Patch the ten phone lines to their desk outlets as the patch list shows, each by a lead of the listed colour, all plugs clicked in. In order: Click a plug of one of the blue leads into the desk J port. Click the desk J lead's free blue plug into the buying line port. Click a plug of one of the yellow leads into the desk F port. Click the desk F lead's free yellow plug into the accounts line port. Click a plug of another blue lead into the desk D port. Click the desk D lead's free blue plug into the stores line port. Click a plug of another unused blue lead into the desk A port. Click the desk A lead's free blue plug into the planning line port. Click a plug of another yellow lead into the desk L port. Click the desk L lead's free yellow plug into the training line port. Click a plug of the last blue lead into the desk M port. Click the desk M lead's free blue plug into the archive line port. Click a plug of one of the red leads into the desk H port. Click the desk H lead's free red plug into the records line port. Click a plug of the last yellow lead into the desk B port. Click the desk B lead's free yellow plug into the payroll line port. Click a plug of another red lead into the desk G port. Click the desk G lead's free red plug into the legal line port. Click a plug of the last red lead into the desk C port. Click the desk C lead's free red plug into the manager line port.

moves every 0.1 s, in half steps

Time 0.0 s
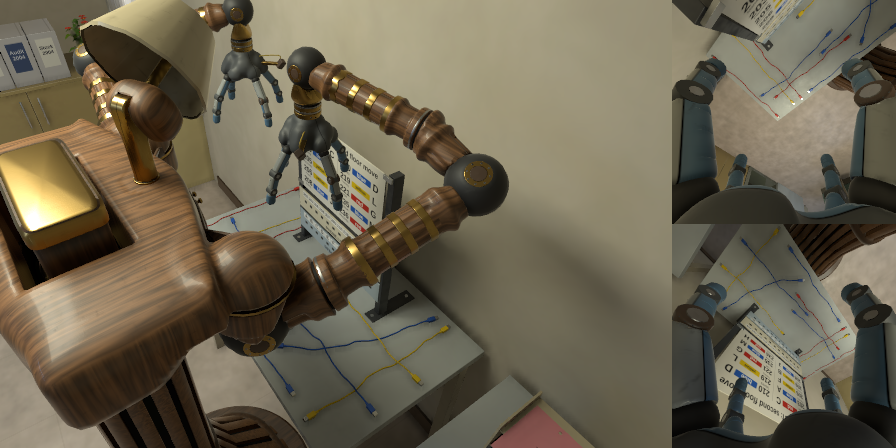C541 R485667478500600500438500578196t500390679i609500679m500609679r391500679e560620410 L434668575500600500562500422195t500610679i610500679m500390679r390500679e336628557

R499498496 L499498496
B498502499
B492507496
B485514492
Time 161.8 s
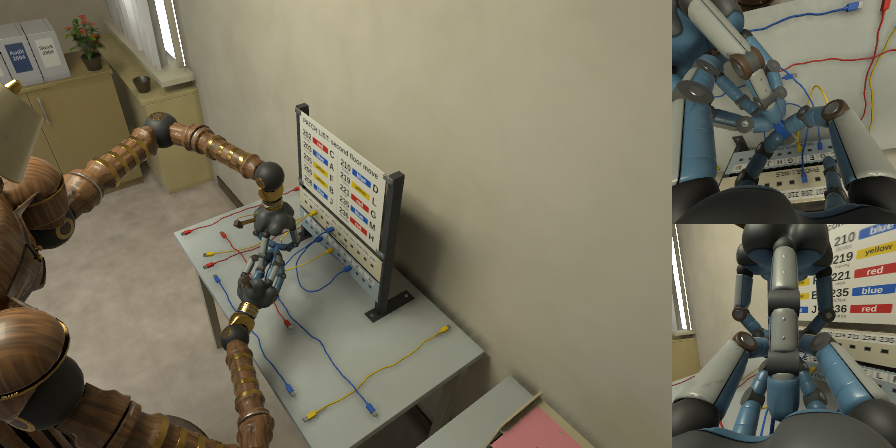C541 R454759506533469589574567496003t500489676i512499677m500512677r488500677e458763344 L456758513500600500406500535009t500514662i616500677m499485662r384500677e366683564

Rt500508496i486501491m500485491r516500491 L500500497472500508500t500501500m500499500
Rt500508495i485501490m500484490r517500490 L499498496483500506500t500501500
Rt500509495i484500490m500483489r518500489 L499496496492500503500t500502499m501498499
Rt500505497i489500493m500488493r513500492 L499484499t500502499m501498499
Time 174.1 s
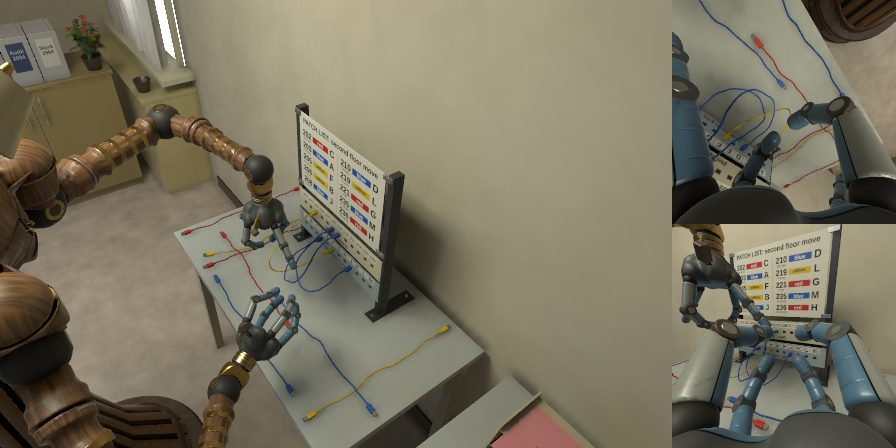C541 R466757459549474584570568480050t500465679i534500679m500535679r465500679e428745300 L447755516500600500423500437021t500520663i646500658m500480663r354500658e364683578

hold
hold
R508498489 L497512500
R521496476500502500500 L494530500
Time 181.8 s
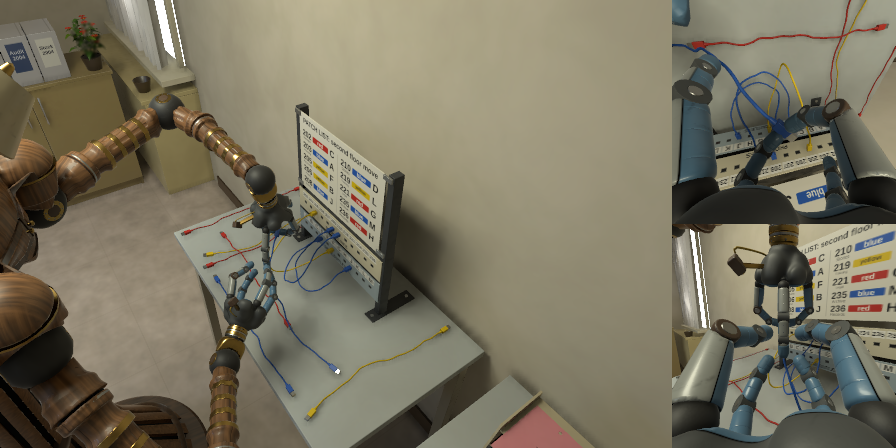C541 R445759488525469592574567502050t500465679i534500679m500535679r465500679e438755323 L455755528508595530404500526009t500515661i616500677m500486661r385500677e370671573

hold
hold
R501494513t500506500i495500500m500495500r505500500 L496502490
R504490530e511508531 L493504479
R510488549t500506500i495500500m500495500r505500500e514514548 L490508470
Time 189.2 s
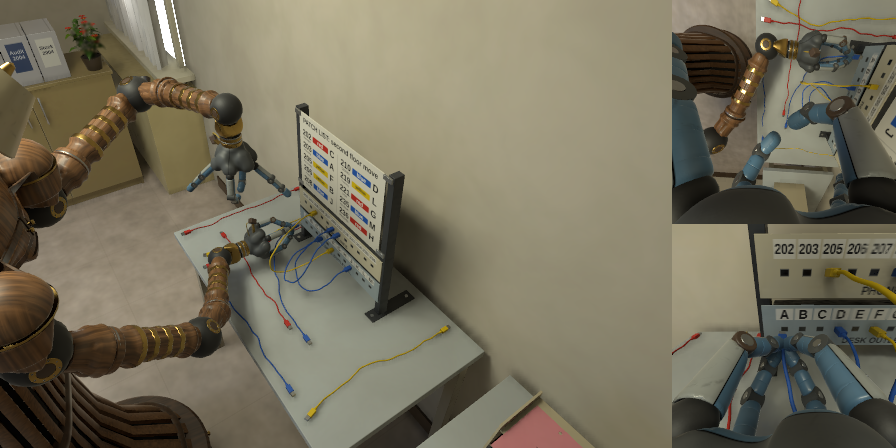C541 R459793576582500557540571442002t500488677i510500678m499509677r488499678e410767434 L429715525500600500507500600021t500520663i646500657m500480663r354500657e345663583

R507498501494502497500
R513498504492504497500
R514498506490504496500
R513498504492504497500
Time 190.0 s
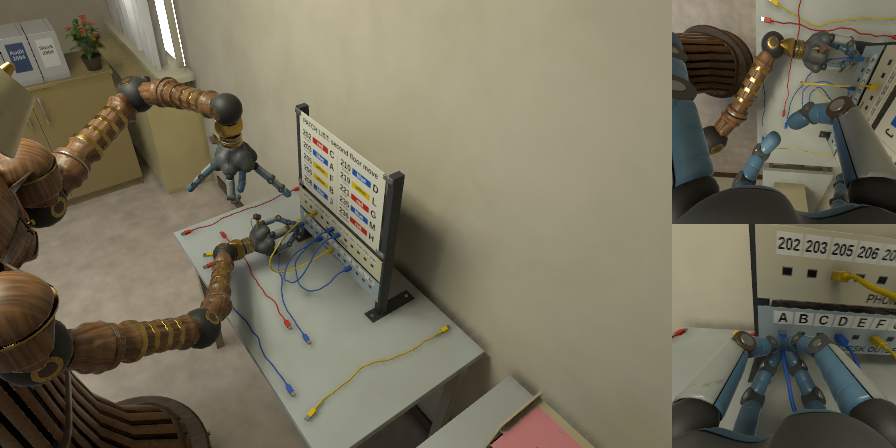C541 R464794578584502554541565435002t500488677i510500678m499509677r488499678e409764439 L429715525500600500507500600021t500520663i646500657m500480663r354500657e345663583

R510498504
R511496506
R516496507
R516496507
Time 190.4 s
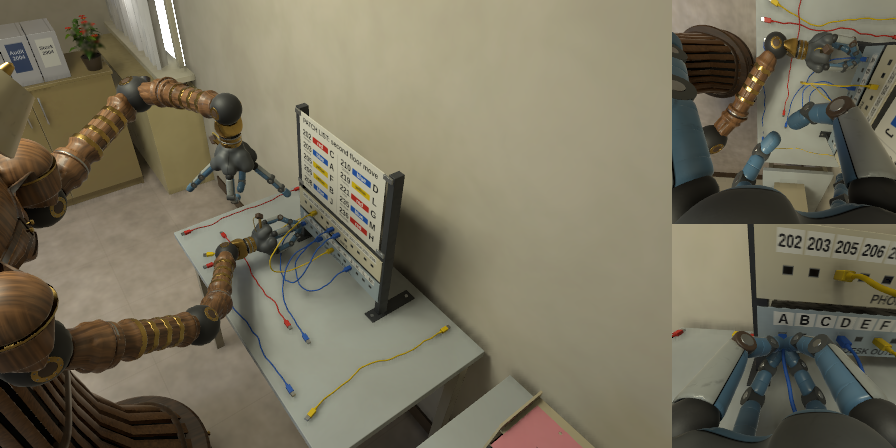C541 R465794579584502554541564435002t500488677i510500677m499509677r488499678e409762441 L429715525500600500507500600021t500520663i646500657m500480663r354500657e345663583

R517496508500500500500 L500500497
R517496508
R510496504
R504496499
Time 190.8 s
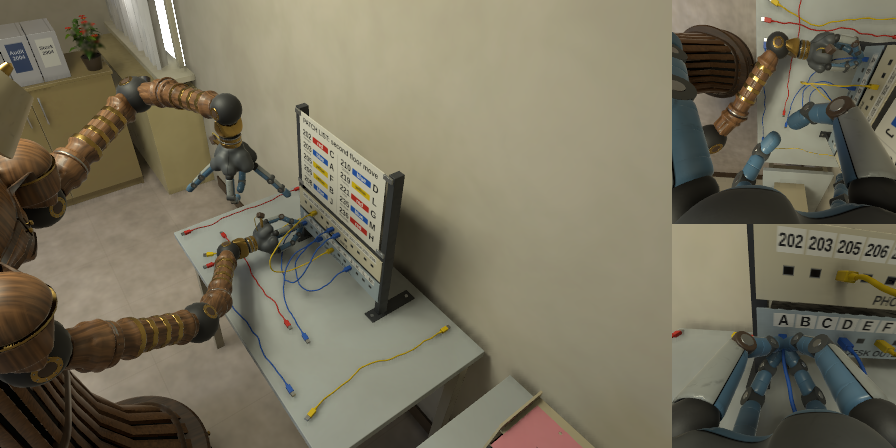C541 R466794580584502554541564435002t500488677i510500677m499510677r488499678e408761442 L429715525500600500507500600021t500520663i646500657m500480663r354500657e345663583

R501496496
hold
hold
hold
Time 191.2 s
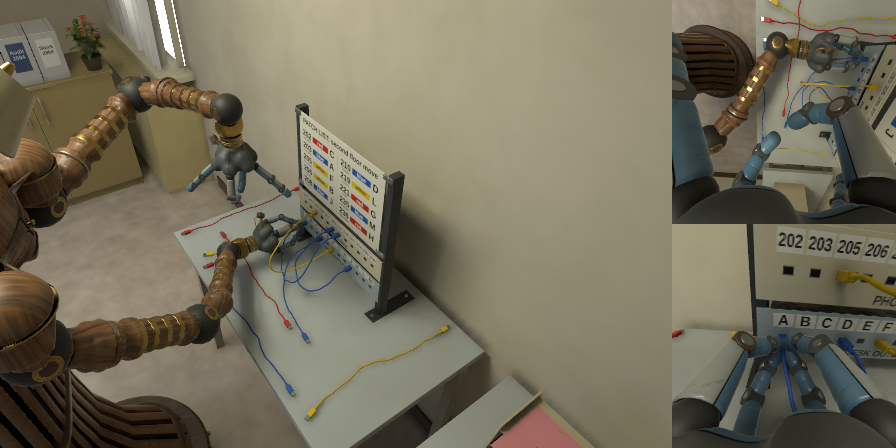C541 R466794580584502554541564435002t500488677i510500677m499509677r488499678e409762441 L429715525500600500507500600021t500520663i646500657m500480663r354500657e345663583

R499496496
R497496494
hold
Ri481500488m501481488r519501488
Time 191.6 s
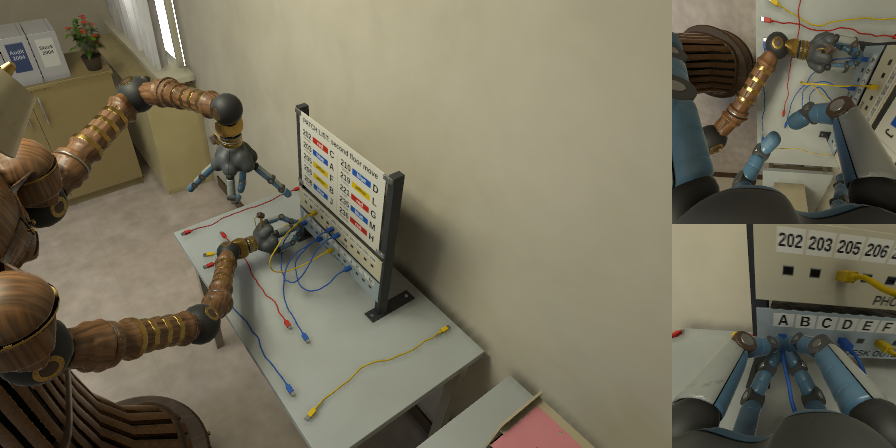C541 R466794580584502554541564435002t500488677i510500677m499509677r488499678e409762441 L429715525500600500507500600021t500520663i646500657m500480663r354500657e345663583

Rt500506496i488500492m501489492r512501492
Rt500496500i502500498m501503498r499501498
Rt500490502i512500501m501513501r490501501
Rt500489503i514500502m500515503r488501502
Rt500492502m500512503
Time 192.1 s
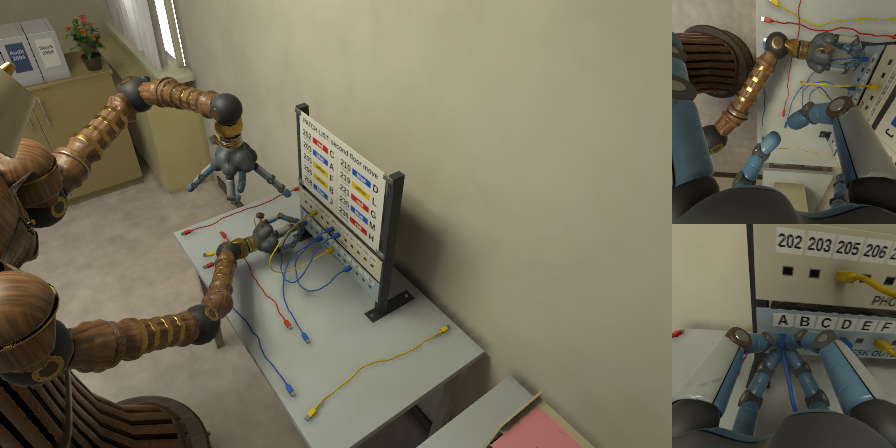C541 R466794580584502554541564435021t500479679i519500678m500519677r480500678e409762441 L429715525500600500507500600021t500520663i646500657m500480663r354500657e345663583

Rt500497500i505500501m500505501r496500501
hold
hold
hold
R487496487t500497500i503500500m500503500r497500500e504500499
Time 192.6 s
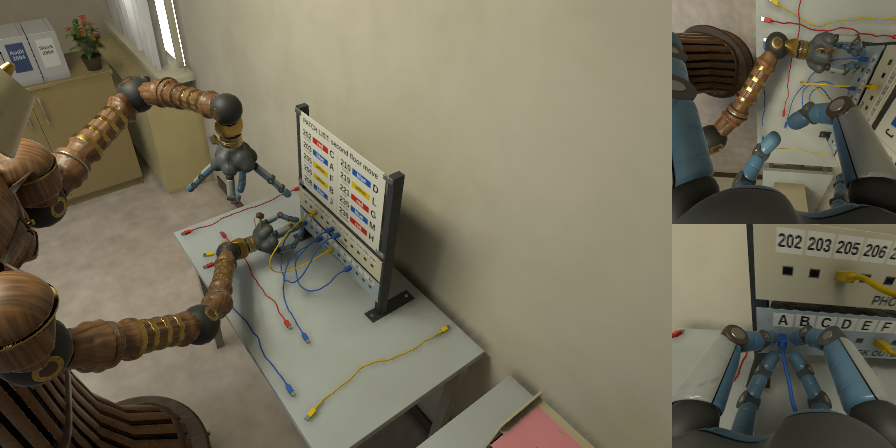C541 R466794580584502554541564435029t500476679i524500679m500524679r476500679e409762441 L429715525500600500507500600021t500520663i646500657m500480663r354500657e345663583

R473494479t500496500i504500500m500504500r496500500
R458492466
R446484458
R448458459e508524466
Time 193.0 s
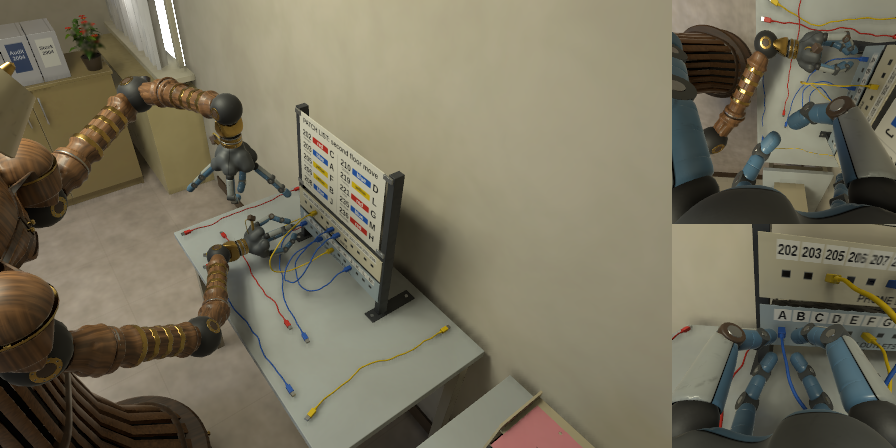C541 R457792574584503555540564435036t500472679i528500679m500528678r473500679e410768433 L429715525500600500507500600021t500520663i646500657m500480663r354500657e345663583

R456430467e514510475
R466408475e516502484
R469396477e517498492
R465392473e514496494
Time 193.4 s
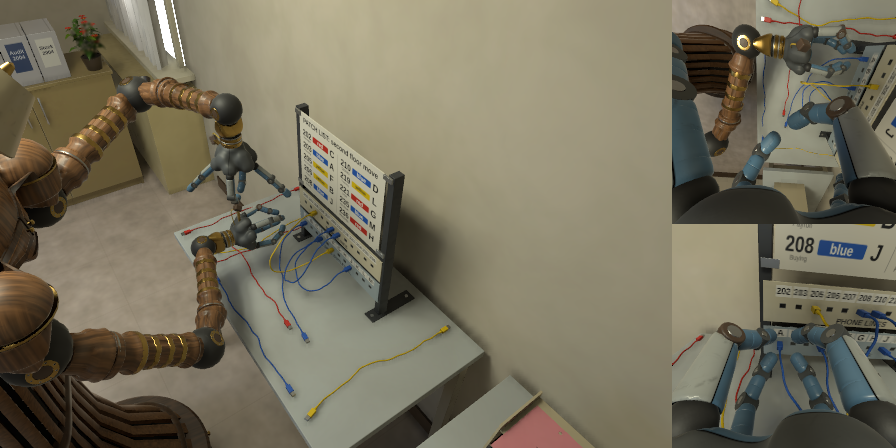C541 R449774568584503555540564435037t500472679i528500679m500528679r472500679e414770428 L429715525500600500507500600021t500520663i646500657m500480663r354500657e345663583

R455398463e507500493
R439410445e500510483
R436428425503500497500t500497500i503500500m500503500r497500500e497522469
R466454412506498494500t500493500i507500500m500507500r493500500e503534441
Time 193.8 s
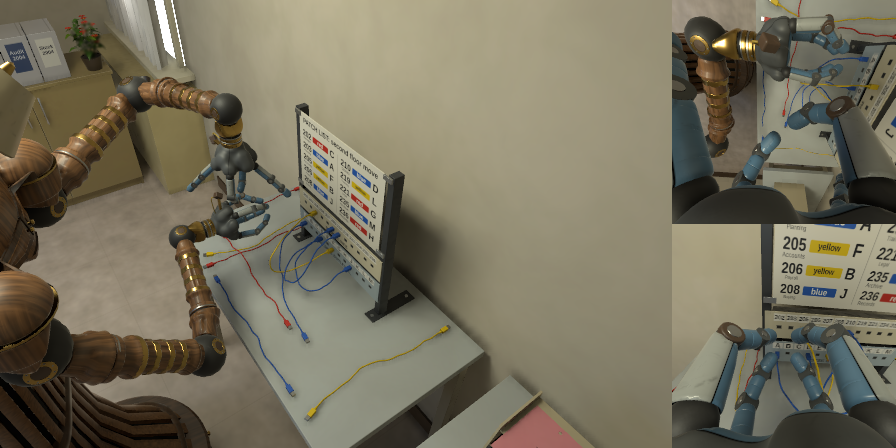C541 R436755557583503556541564436038t500471679i528500679m500528678r472500679e415773422 L429715525500600500507500600021t500520663i646500657m500480663r354500657e345663583

R503474407508496492500e508542415
R521486408511494489500e497550401
R527490419513496484500e470558400
R530492428514496483500e441562404
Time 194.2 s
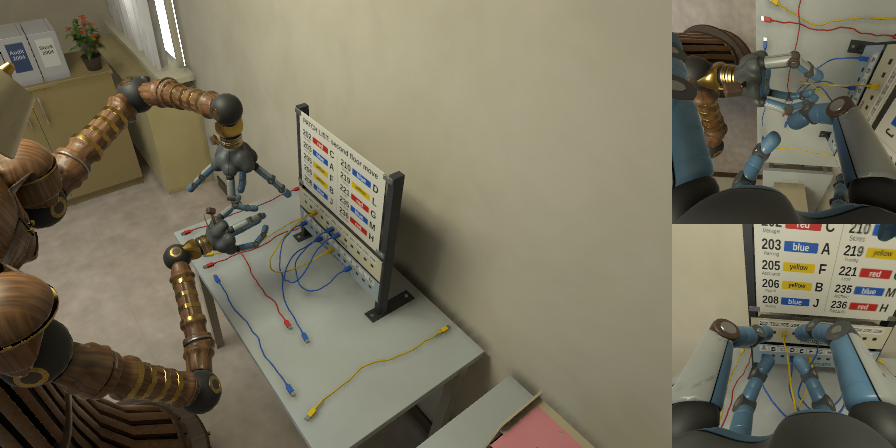C541 R439751538580493559549565442050t500465679i535500679m500535679r466500679e412785401 L429715525500600500507500600021t500520663i646500657m500480663r354500657e345663583

R528492432514496483500e419562405
R525490438513496484500e425548419
R523490446513496484500e451530436
R521492453511496486500e469518446
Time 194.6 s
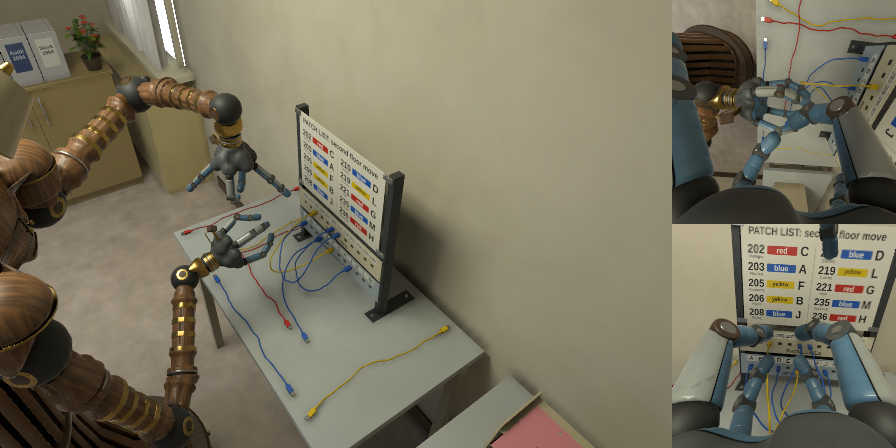C541 R444748525576478561558564450050t500465679i535500679m500535679r465500679e397795383 L429715525500600500507500600021t500520663i646500657m500480663r354500657e345663583

R521492456511496486500e489508452
R521490456511496486500e514498452
R521492453511496486500e530492451
R523490446510496484500e540486443 L501502493500502500500
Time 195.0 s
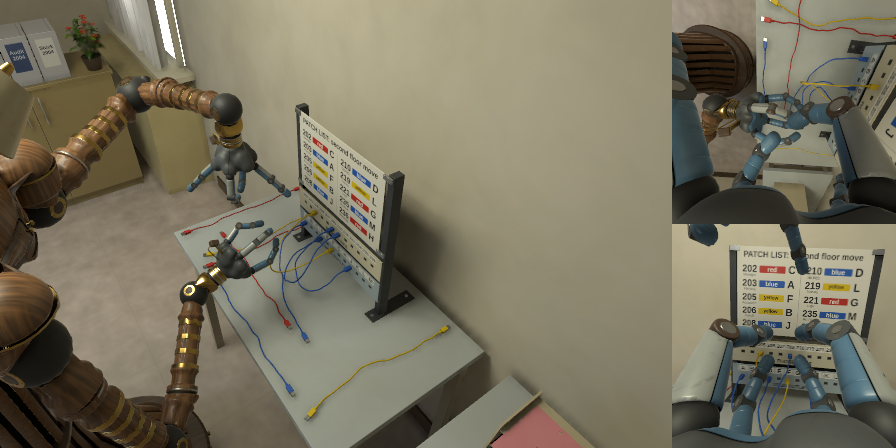C541 R448746517572467561565562456050t500465679i535500679m500535679r465500679e398796371 L429715525500600500507500600021t500520663i646500657m500480663r354500657e345663583

R527488439511496483500e550478436 L506508489500504500500
R531488438513496482500e557472435 L510510487500504500500
R535490431513494482500e564464431 L514516483501508499500
R542490409514492480500e575448411 L528534469501516499500
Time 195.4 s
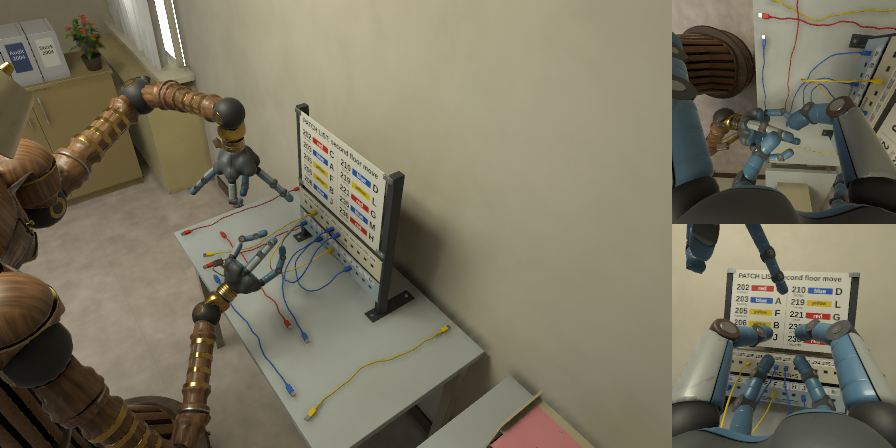C541 R454743501563452560575556465050t500465679i535500679m500535679r465500679e409790355 L431718523500600500511500599021t500520663i646500657m500480663r354500657e348665582

R551492390514490480500e578432394 L544552453501524501500
R557498381510490484500e568424387 L559570441501530501500
R558506380506490492500e551420384 L566580434501534499500
R558514380499490501500e533418383 L566582431500536497500
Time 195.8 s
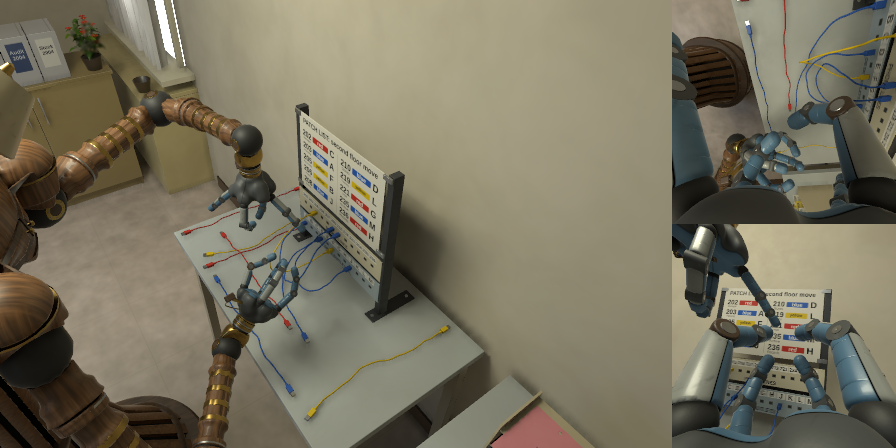C541 R465743476553442562583549475050t500465679i535500679m500535679r465500679e422774329 L444733511499600500533500594021t500520663i646500657m500480663r354500657e364673576

R558522380493492507500e517414381 L566582431500536497500
R558528380489494514500e506412384 L566582431500534497500
R561532383486496520500e497408390 L568582432500534497500
R565532384486496523500e490404400 L569584434500536497500
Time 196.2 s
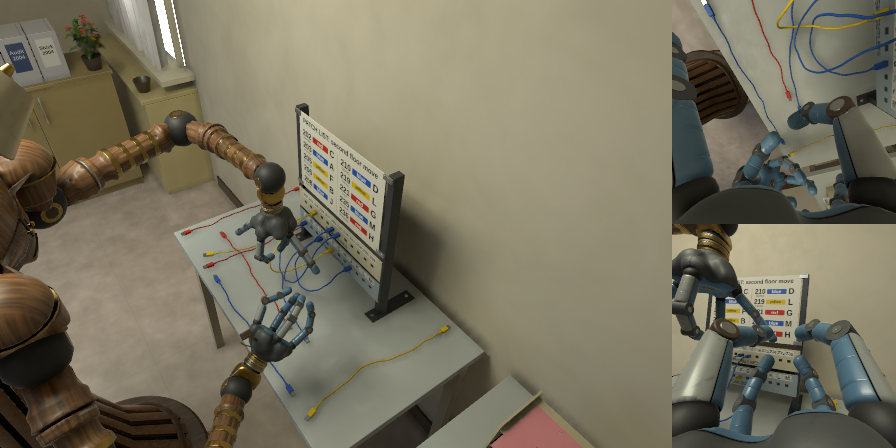C541 R478750450555453569579556475050t500465679i535500679m500535679r465500679e423754303 L459752495499600500557501582021t500520663i646500657m500480663r354500657e382684565

R565532390486498523500e486406412 L569584434500536497500
R558528402486500523500e487414431 L568584435500536497500
R548522418489502520500e490428448 L565584438499534496500
R534514443492502514500 L555584448499530496500
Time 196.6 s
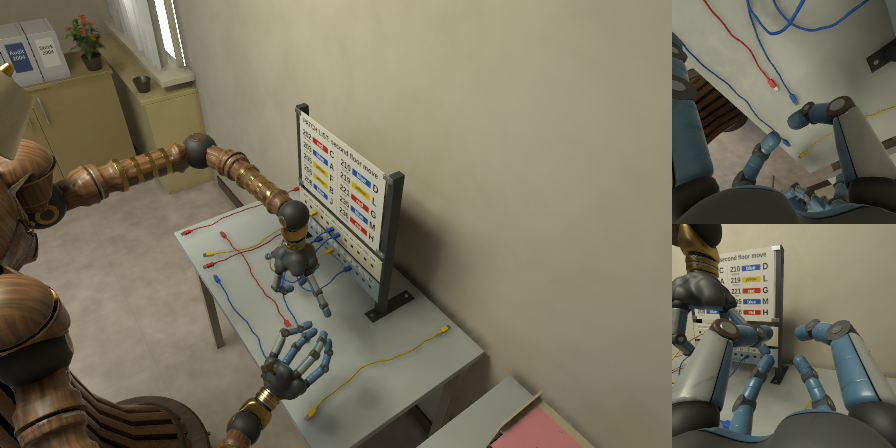C541 R491758428561470573569566470050t500465679i535500679m500535679r465500679e419734286 L474771480498600500578501563021t500520663i646500657m500480663r354500657e397694550

R518508467494500508500 L542584458500524497500e538546445
R506502489 L530580473501516496500e525542458
R499500499 L518574484500508494500e514542472
L507574493499504496500e506540483
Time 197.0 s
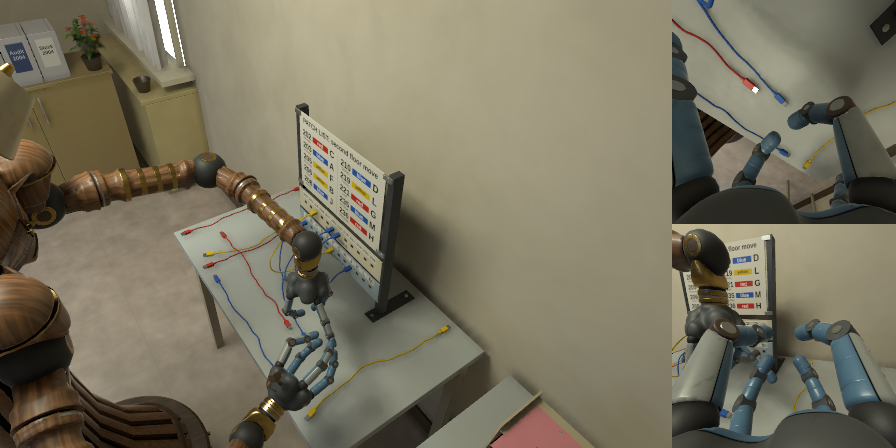C541 R494759423562474574566568469050t500465679i535500679m500535679r465500679e419730284 L482789473499600501585501552021t500520663i646500657m500480663r354500657e403704540

L501574499
L499574501
L499568501
L496554501
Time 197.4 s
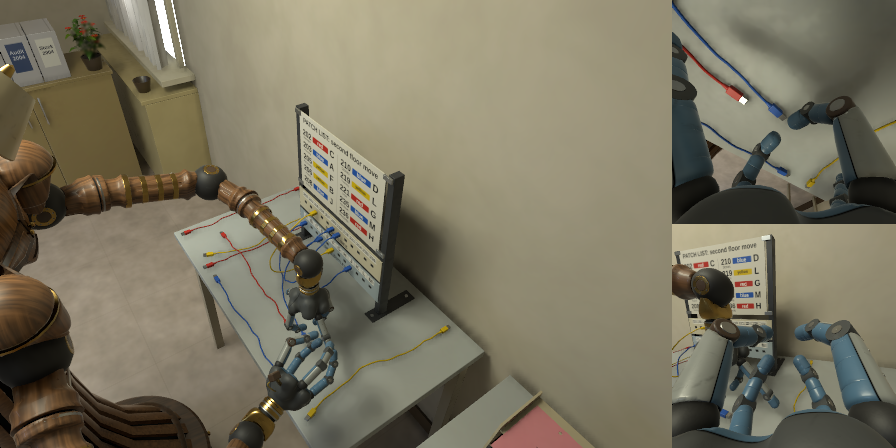C541 R493759423562474574566568469050t500465679i535500679m500535679r465500679e419731283 L482805472499600500586501551021t500520663i646500657m500480663r354500657e403713537

L496534501
L499514501
hold
hold
hold
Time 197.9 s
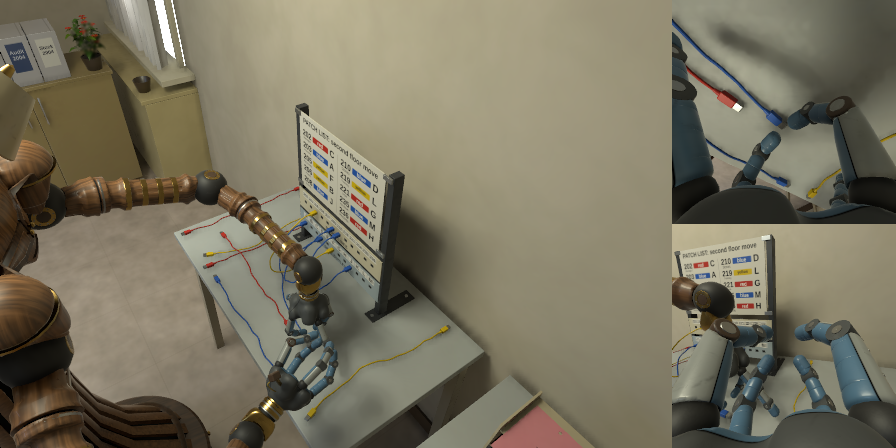C541 R493759423562474574566568469050t500465679i535500679m500535679r465500679e419731283 L482810473500600500586500551021t500520663i646500657m500480663r354500657e403716536

hold
hold
R497498503 L496498504e503494497
R496498504
hold
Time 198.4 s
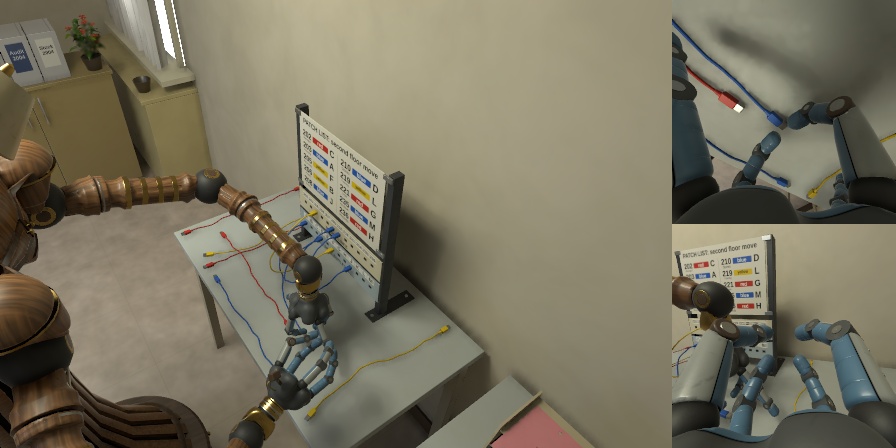C541 R493759424562474574566568469050t500465679i535500679m500535679r465500679e419731284 L482810473500600500586500551021t500520663i646500657m500480663r354500657e403715537

hold
hold
L490508499500502500500
L484520496500504500500
L483526494500504500500
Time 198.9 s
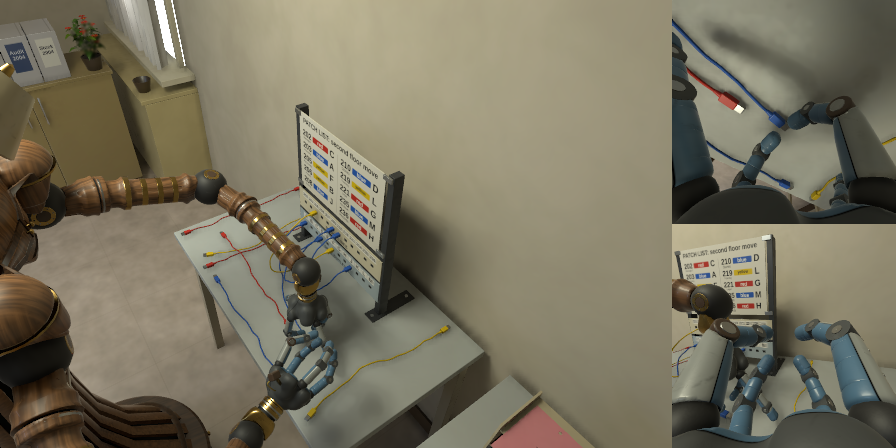C541 R493759424562474574566568469050t500465679i535500679m500535679r465500679e419731284 L481813472500600500587500550021t500520663i646500657m500480663r354500657e402716537

L484528496500504500500
L490524499
L494518500
L497514500
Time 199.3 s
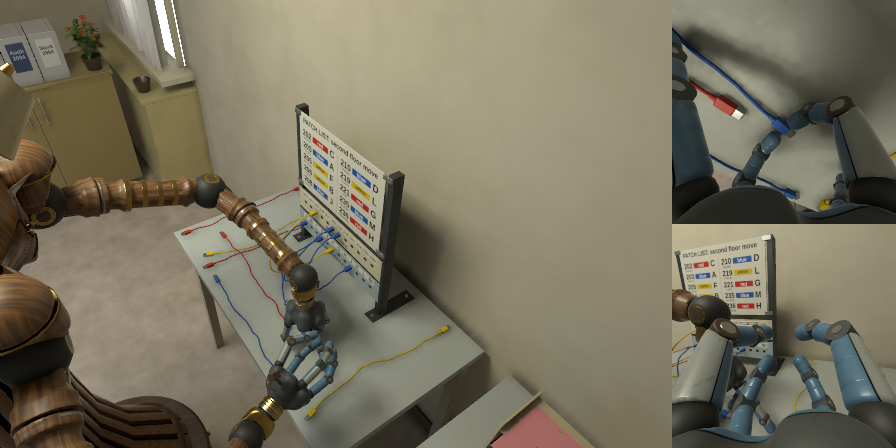C541 R493759424562474574566568469050t500465679i535500679m500535679r465500679e419731284 L479818472500600500587500548021t500520663i646500657m500480663r354500657e402720536

L497512500t500497500m500502500
L497506500t500495500m500505500
hold
R499498501 Lt500496501m500504501
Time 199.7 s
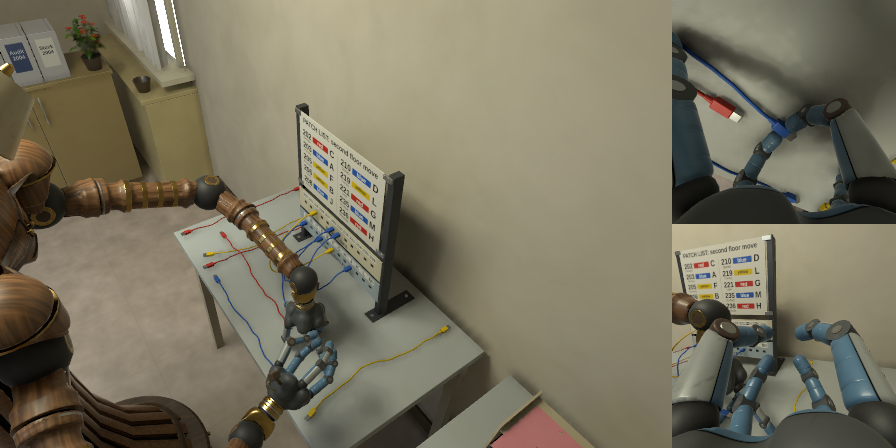C541 R493759424562474574566568469050t500465679i535500679m500535679r465500679e419731284 L479820472500600500587500549013t500516662i646500657m500483662r354500657e402721536

Lt500499499m500501499
Lt500496497i495500504m500507495r505500505
Lt500493494i493500506m500512491r507500506
Lt500491494i492500506m500514490r508500506
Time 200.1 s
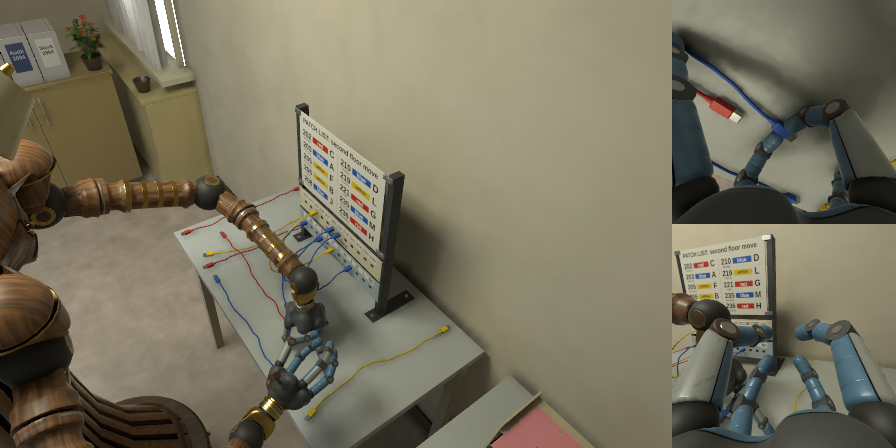C541 R494759424562474574566568469050t500465679i535500679m500535679r465500679e419731284 L479820472499600500587500549010t500514661i645500659m500485661r359500661e402721536

Lm500513491r508500506
Li492500506r508500506
L497500500r508500506
L499490501i492500506r508500506
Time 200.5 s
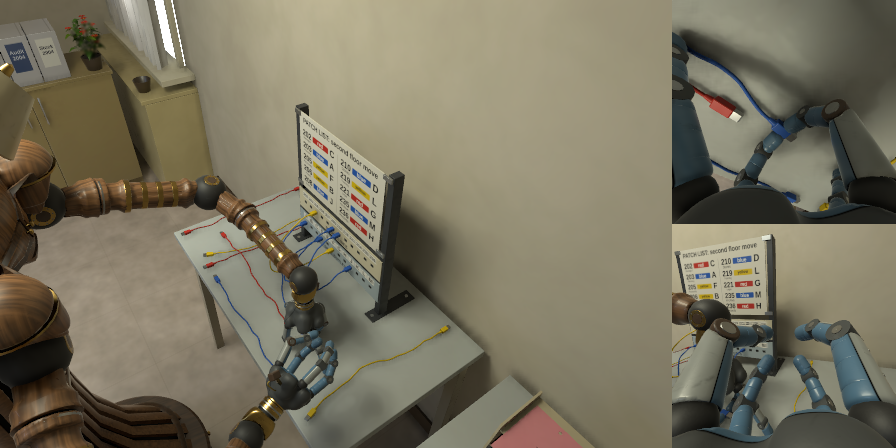C541 R493759424562474574566568469050t500465679i535500679m500535679r465500679e419731284 L479819472500600500587500549009t500514661i642500660m500485661r362500664e402721536

L497478503
L496462501i492500506r508500505e503478506
L497446500i492500505r508500505e504468507
L499420501i492500505r508500505e504458510
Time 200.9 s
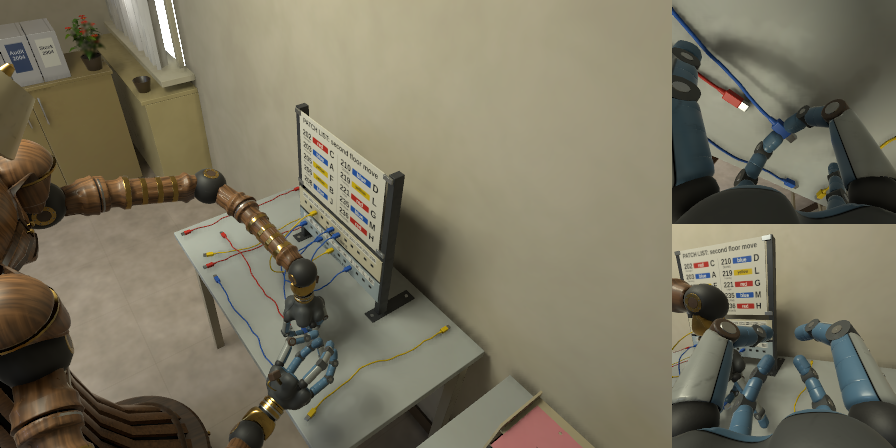C541 R494759424562474574566568469050t500465679i535500679m500535679r465500679e419731284 L479810472500600500587500549009t500514662i631500668m500485661r372500671e402716538

L499400501i492500505r508500505e504448513
L497388500497500503500i492500504r508500504e506444511
L499382501496500507500i492500504r505500502e506448506
L497374506493500513500i494500504r504500501e508446500
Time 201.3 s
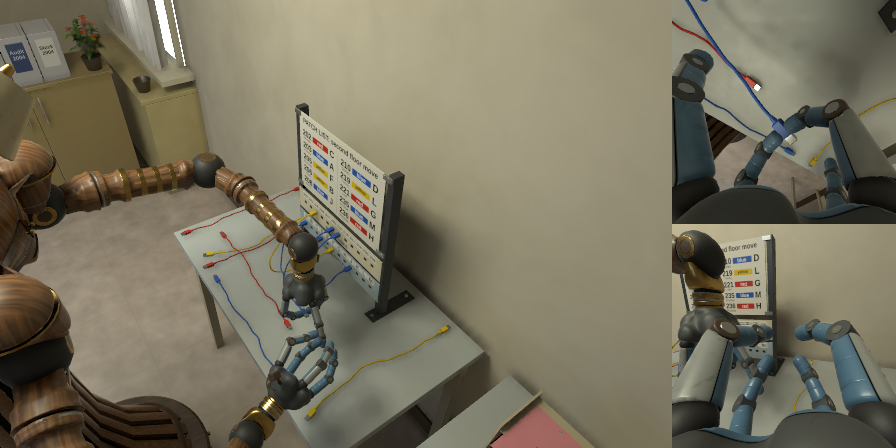C541 R493759424562474574566568469050t500465679i535500679m500535679r465500679e419731284 L479785472497600498587503549009t500514662i622500673m500485661r381500676e402704542

L496372510489496517500i496500503r504500501e507446499
L489380528487480518500i495500503e493458513
L476394549486462520500e482468530
Re504502501 L466434568489446523500e470486541
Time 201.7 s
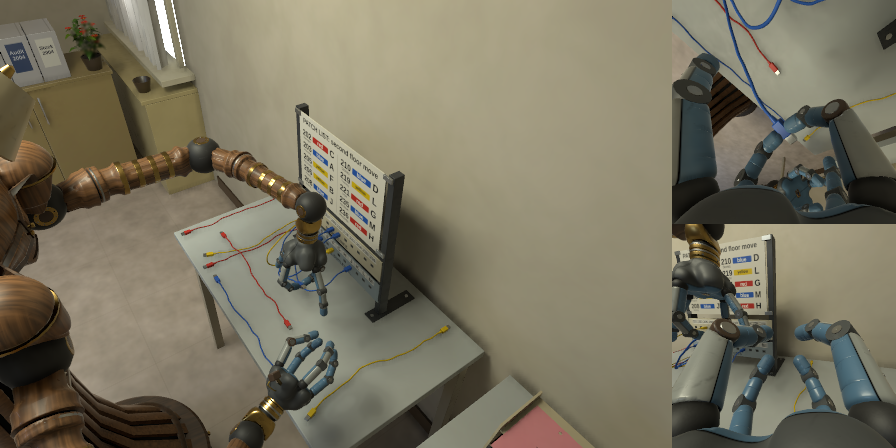C541 R494759424562474574566568469050t500465679i535500679m500535679r465500679e419731284 L476763477487599489578517560009t500514662i617500676m500485661r385500677e400693547

R496498504499500501500 L462468578492436525500e465500544
R490496510 L460486582497432525500e456504547
R482500518497498503500 L459496581501432524500e453506547
R469496537494496506500 L459492578507434518500e455492545
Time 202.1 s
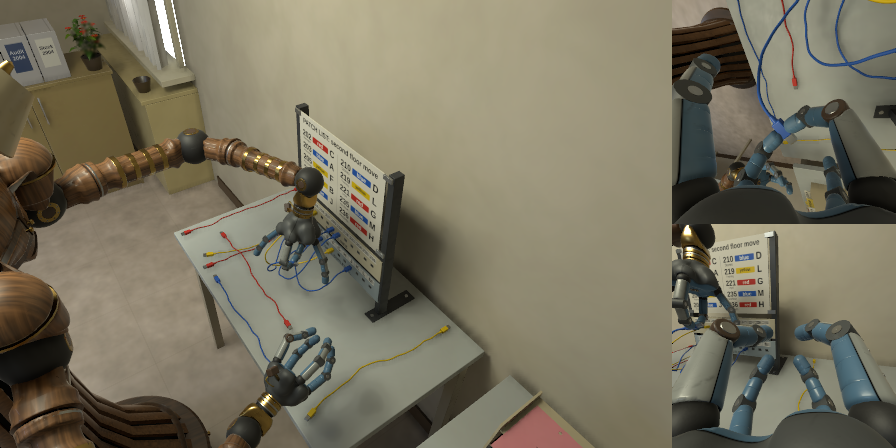C541 R491759427562476575565569468050t500465679i535500679m500535679r465500679e419730284 L467758497479595477528529591009t500514662i617500677m500485661r385500677e389693559

R453498555493494510500 L456494578511434514500e449486548
R436496575493490513500e523520525 L458492579517436508500
R425494589493488513500e534520540 L456490578524436504500
R419496598493488513500e547520552 L456490575530436499500
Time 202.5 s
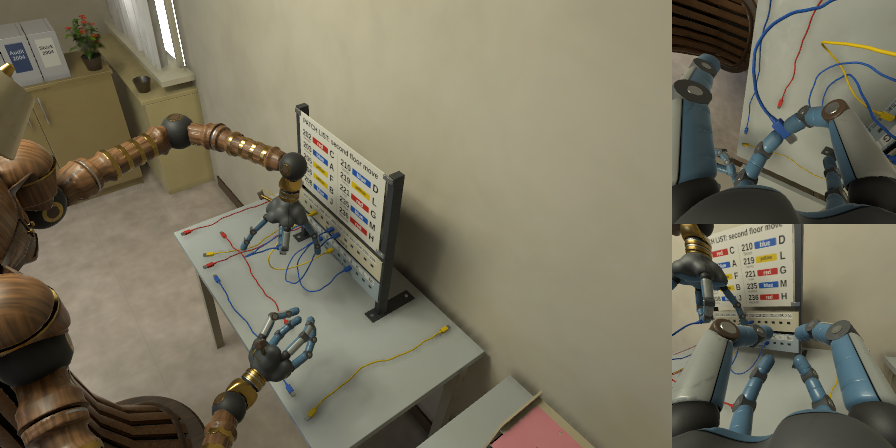C541 R477759445558486580561573469050t500465679i535500679m500535679r465500679e423735289 L458757514486597483479514597009t500514662i617500677m500485661r385500677e376687570

R418498599494488511500e552524564 L458492576534436492500
R418498599497488508500e554532574 L458492574537436486500
R419498600500488506500e551540582 L456492572537436483500
R419498600501488501500e541550589 L456492572534436480500
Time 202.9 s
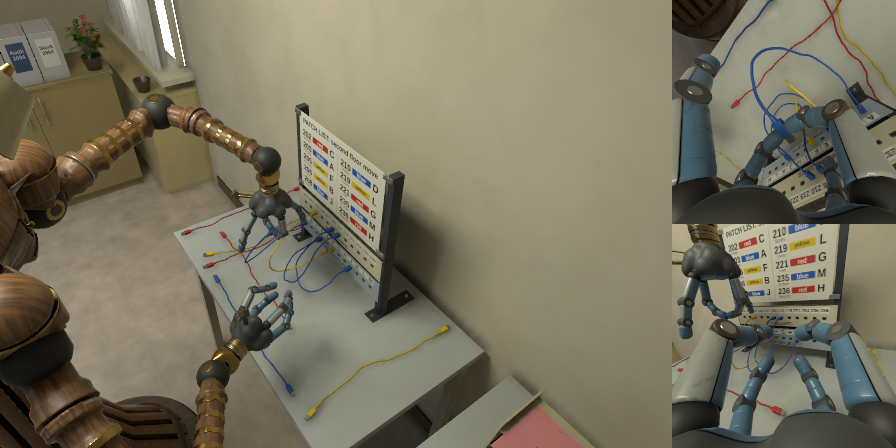C541 R460759468551490585559576474050t500465679i535500679m500535679r465500679e435742304 L450755531501600507435495576009t500514662i616500677m500485661r385500677e361675578

R418498599506488497500e528558593 L459492572530436479500e446470520
R418500599508488494500e517564599 L462494564524440479500e456482516
R419502600510488490500e507566600 L467494555520448480500e465482510
R421502596510488487500e499566600 L476496538514464486500e480488506
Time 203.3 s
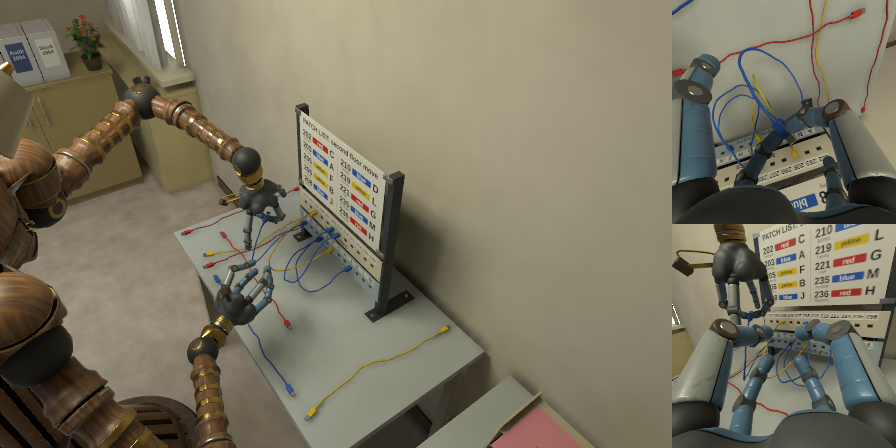C541 R445759488544483588564575482050t500465679i535500679m500535679r465500679e439756326 L444754545509597524410498544009t500514662i616500677m500485661r385500677e350668582

R426500590513488487500e494560596 L486496523508478492500e490494501
R438500576513490487500e493546583 L494496508
R449500559510492487500 L497498500
R463500540506494492500
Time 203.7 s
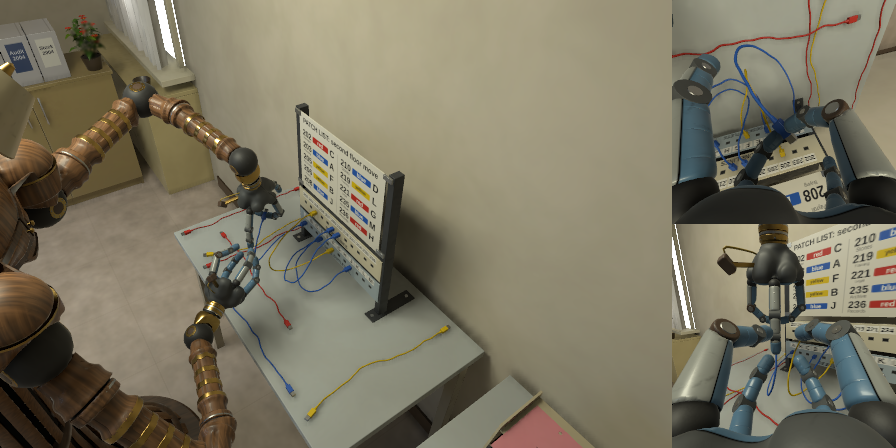C541 R430760507535472589573569493050t500465679i535500679m500535679r465500679e437767345 L442754548511595529406500535009t500514662i616500677m500485661r385500677e348667583

R480498523504496496500
R492498508503496497500
hold
hold
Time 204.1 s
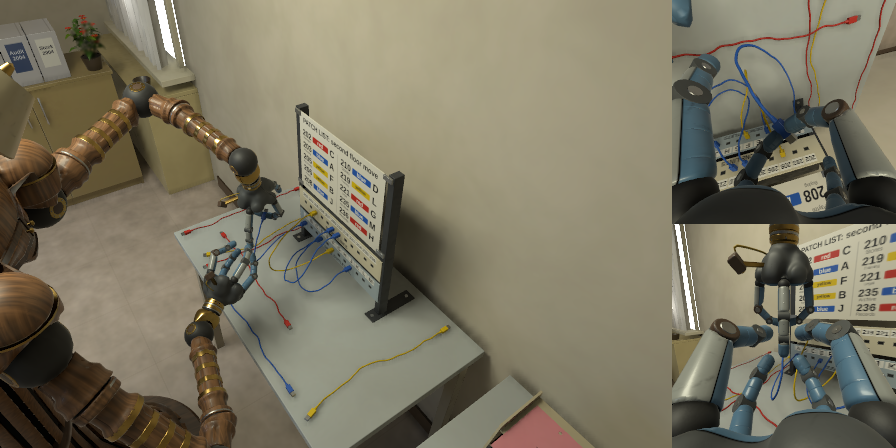C541 R428759510533470589574567496050t500465679i535500679m500535679r465500679e437769348 L442754548511595529406500535009t500514662i616500677m500485661r385500677e348667583

hold
L499498499
hold
R500498494 L499498496
hold
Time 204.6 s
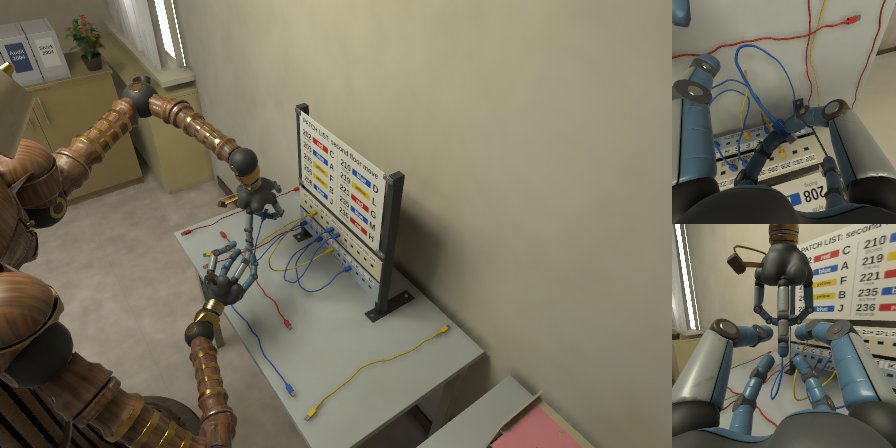C541 R428759509533470590574567496050t500465679i535500679m500535679r465500679e437769348 L442754548510595528406500535009t500514662i616500677m500485661r385500677e348667583

hold
hold
R504494510t500504500i495500500m500496500r505500500 L496502487
R510490527500502500500 L492504477
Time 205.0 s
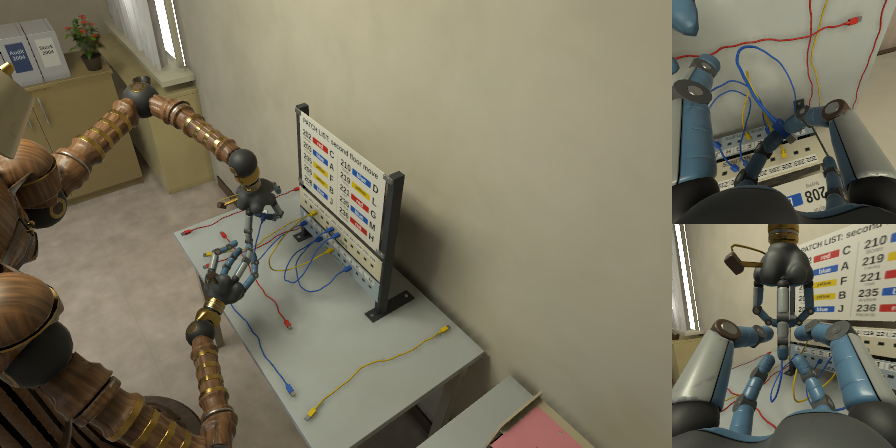C541 R429759511533470589574567496047t500467679i533500679m500533679r468500679e437769349 L442755546511595529406500535009t500514662i616500677m500485661r385500677e349667583

R514486548t500504500i495500500m500496500r506500500e504506547 L489508469
R520484562t500504500i495500500m500495500r506500500e507504561 L489510466
R523496562t500504500i495500500e503506559 L489508469
R518508552t500502500i499500500m500498500r501500499e500506551 L490506473
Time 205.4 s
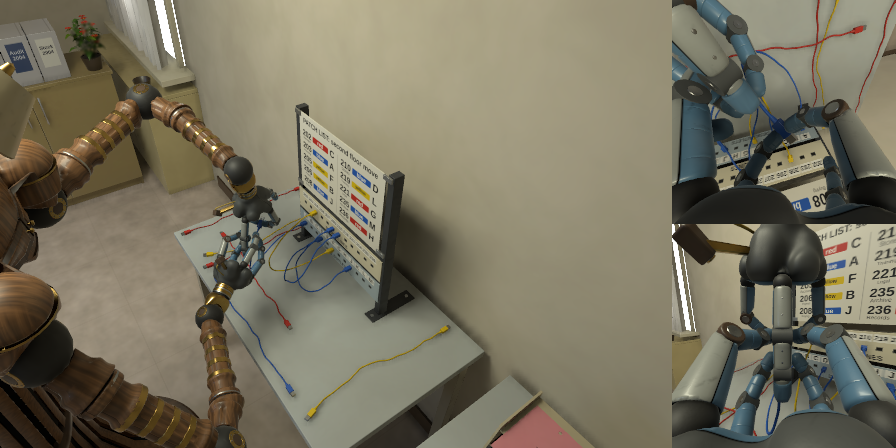C541 R433757523534470589574567495037t500472679i527500679m500529679r473500679e438770360 L440757541511595529406500535009t500514662i616500677m500485661r385500677e351668582

R514510542t500504499i494500498m500494498r507500497e500502542
R513506533t500502500i499500500m500498500r500501500e501500535
R510500524t500503499i495500498m500495498r505500498e501498527 L499498496
R504496516t500506497i490500495m500490496r510500496e503498520
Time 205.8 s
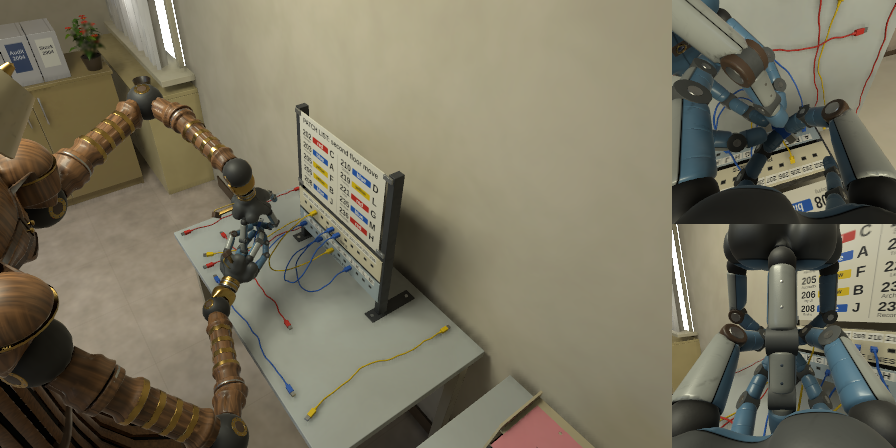C541 R437759532534470589574567495029t500475678i523500677m500524677r478500677e438771368 L439757539511595529406500535009t500514662i616500677m500485661r385500677e351668582

R501496507t500503501i497500501m500497501r503500501
hold
Rt500501502i501500503m500500503r499500503
Rt500504501i497500501m500496501r503500501
